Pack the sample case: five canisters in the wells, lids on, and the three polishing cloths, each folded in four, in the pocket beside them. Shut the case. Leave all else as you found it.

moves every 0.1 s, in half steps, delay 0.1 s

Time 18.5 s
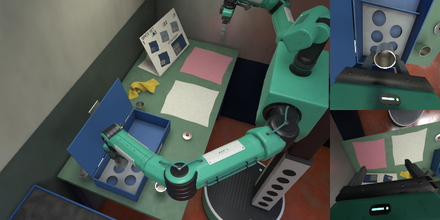C551 R582709563499600500464500407110e660694595 L445772393501600500593499464055e514692335

L466522486
L481526492
L495522497
L502514499
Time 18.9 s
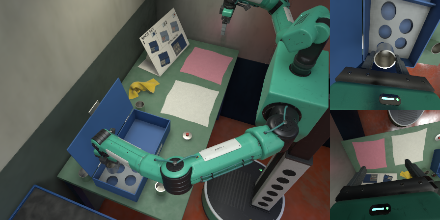C551 R582709563499600500464500407110e660694595 L436777390500600500593500463055e511696341

L503508498
hold
hold
hold
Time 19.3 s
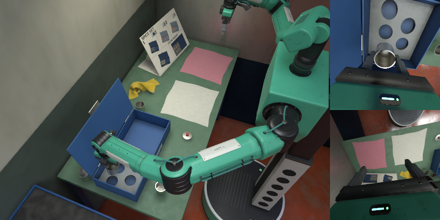C551 R582709563499600500464500407110e660694595 L436779390500600500593500464055e511697341

hold
L503496500
hold
L503496500
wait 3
L500500497
L498504494
L494508487
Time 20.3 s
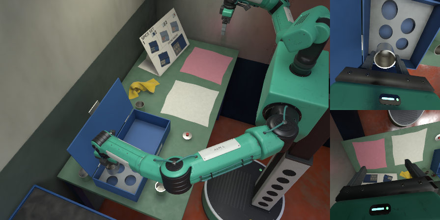C551 R582709563499600500464500407110e660694595 L436779390500600500593500464055e511697341

L492512483
L491518482
L490522480
L492528483
